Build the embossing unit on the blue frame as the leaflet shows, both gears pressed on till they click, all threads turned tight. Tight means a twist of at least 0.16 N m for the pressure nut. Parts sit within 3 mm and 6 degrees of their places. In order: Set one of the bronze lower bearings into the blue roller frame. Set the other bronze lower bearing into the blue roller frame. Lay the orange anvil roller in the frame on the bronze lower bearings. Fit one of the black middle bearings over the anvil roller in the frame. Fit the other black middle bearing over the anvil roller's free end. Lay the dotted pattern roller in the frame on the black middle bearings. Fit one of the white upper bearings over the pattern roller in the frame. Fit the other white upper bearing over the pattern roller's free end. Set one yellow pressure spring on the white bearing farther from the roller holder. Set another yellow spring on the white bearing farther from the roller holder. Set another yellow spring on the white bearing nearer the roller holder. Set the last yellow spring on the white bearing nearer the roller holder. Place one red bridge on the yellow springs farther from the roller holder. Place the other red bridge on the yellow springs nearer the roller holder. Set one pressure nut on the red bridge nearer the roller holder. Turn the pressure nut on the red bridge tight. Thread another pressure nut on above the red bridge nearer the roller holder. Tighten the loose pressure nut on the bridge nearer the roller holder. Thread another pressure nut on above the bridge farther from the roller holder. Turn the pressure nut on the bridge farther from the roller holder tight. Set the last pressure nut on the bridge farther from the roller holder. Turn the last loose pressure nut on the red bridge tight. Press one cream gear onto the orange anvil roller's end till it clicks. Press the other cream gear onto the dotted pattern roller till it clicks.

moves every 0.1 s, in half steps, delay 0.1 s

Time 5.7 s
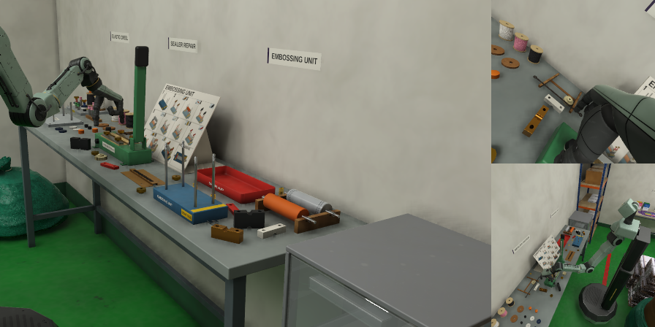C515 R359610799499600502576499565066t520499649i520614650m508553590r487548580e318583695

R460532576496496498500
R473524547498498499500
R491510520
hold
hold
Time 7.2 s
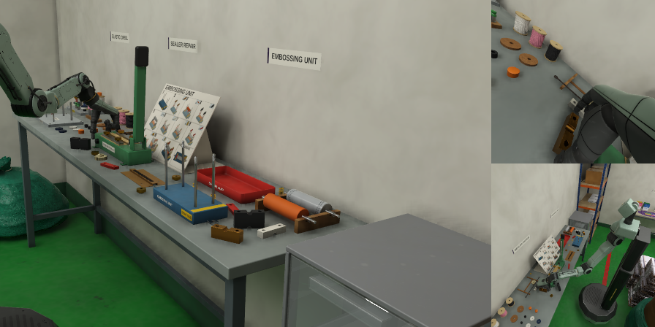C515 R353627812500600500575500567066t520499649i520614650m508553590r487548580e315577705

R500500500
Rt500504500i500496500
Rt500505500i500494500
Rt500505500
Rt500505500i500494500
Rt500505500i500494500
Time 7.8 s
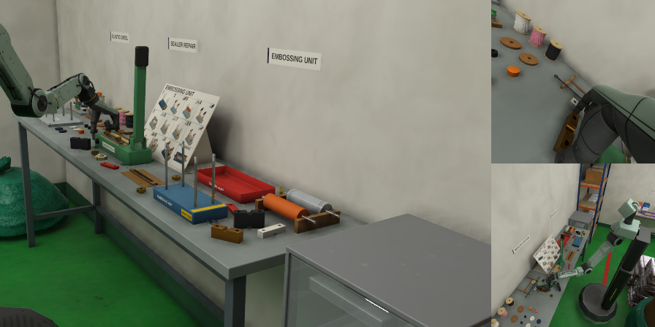C515 R353627812500600500575500567058t520503649i520608650m508553590r487548580e315577705

Rt499500500i500494500
Rt500499500i500494500
Ri500499500
Rt501516500i501485500m500500498r500500498
Rt501532498i502471497m500499496r500500496
Rt502544493i504459491
Rm500500496r500500496
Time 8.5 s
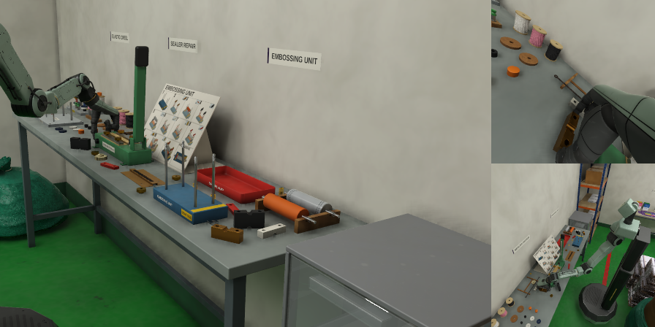C515 R353627812500600500575500567050t520507649i520600650m508552588r487549578e315577705

Rt503544492i505458490m500500496r500500497
Rt503543493m500500496r500500497
Rm500500496r500500497
hold
Rm500500496r500501497
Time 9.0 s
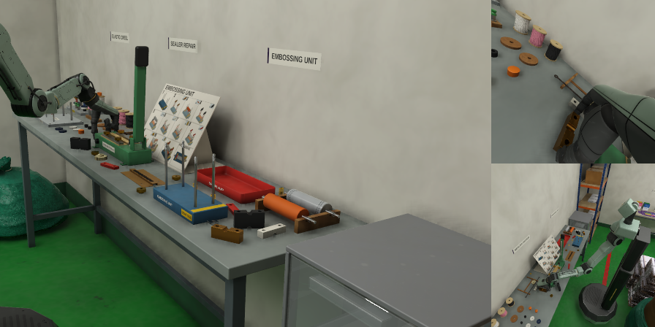C515 R353627812500600500575500567049t520508649i518600650m508552581r487549573e315577705

R500488500
R500466500t501543493m500501497r500501497
R488448497500496500500
R470438489499492502500t501543492m500502498r499501498
R450452476499486502500
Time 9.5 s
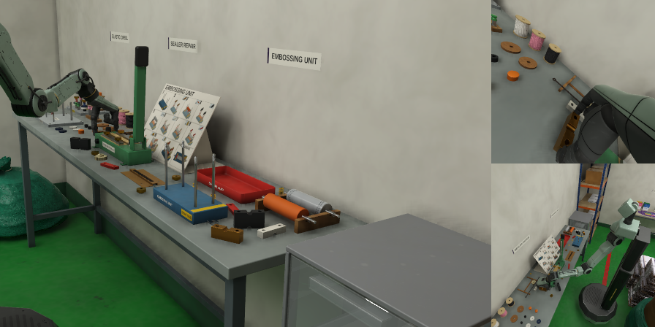C515 R352621812500600500574500567050t520508649i518600650m508553577r487550569e315577705

R429472462497478503500
R414490451497472503500
R410492447497472503500
R410492441497472503500
R414490436498470504500
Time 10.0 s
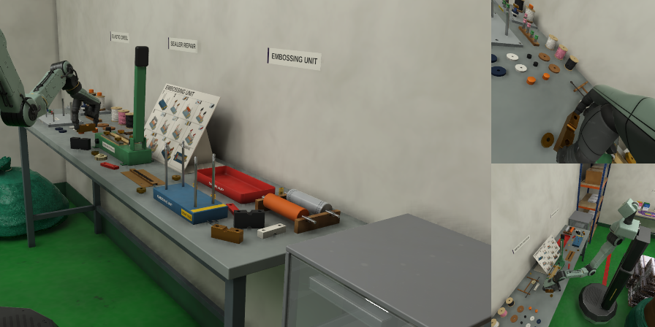C515 R332614801498600498558503581050t519508649i518600650m508554576r486551568e309585694

R419490431498468504500
R422486429497468503500
R426484426497468503500
R427482422497468503500
R431480417499468502500
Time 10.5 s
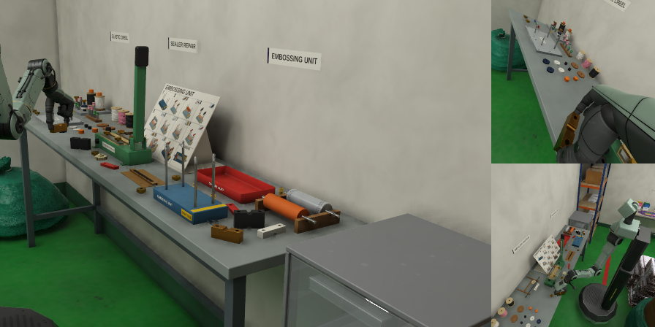C515 R310611782498600496532504595050t519508649i518600650m508554576r486551568e303592678

R437478415499468502500
R440476413497468501500
R445474412500468500500
R452476420500470500500
R463480431500474500500
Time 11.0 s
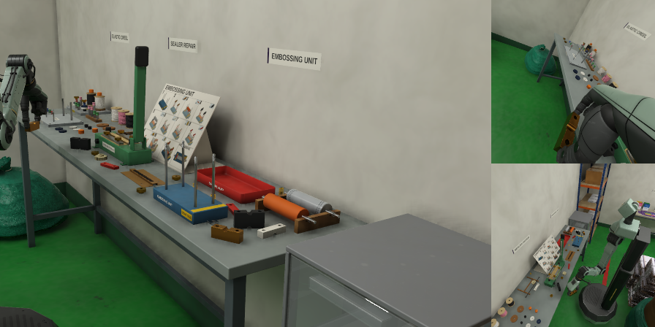C515 R293605759500600497502503600050t519508649i518600650m508554576r486551568e301597660

R475486452500482500500
R490492478
Rt501543493r500501500
R499498502497500501500
hold
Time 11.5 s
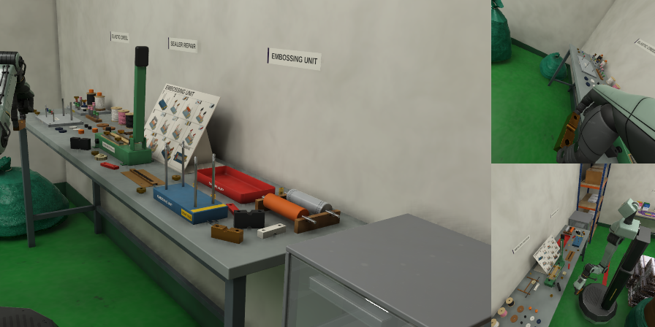C515 R287602748501600497489503599050t519508649i518600650m508554576r486551568e302598653

hold
R501494498
R500480500e499482502
R500464500e499464502
R500454500e500458504
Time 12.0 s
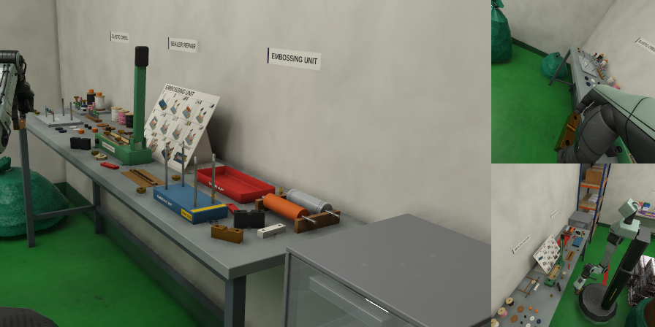C515 R287601748500600496489504599050t518508649i518600650m508554576r486551568e302596654

R500454500e500460504
R500460500e500460500
R500476500e500470496
hold
hold
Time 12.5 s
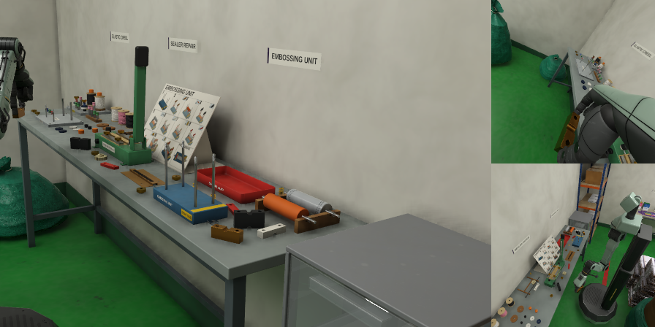C515 R287591748500600496489504599050t518508649i518600650m508554576r486551568e302586654

hold
hold
hold
B500500499
B500500495
B500500488
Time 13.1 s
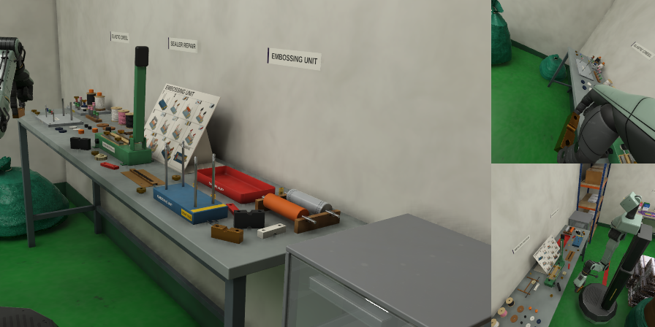C515 R287591748500600496489504599050t518508649i518600650m508554576r486551568e302586654

B500500482
B500500477
R503498499 B500500471
B500500466
B500500461
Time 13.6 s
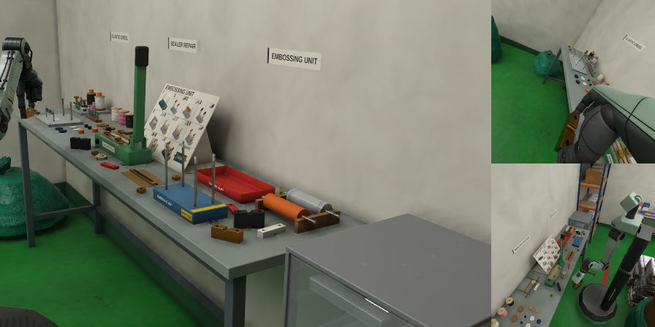C515 R297591747500600496498504600050t518508649i518600650m508554576r486551568e303586652

B500500456
B500500452
B500500448
B500500444
B500500441
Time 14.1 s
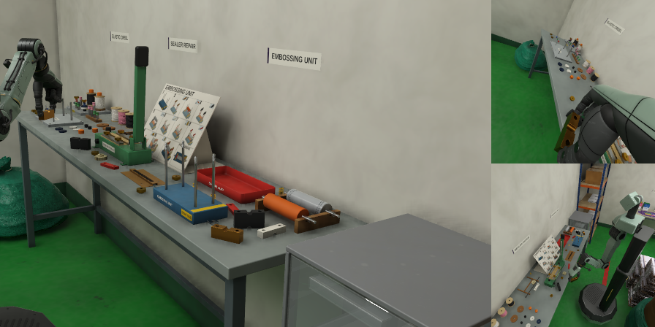C515 R317591743499600496516504599050t518508649i518600650m508554576r486551568e306586649

B500500439
B500500436
B500500434
B500500433
B500500432
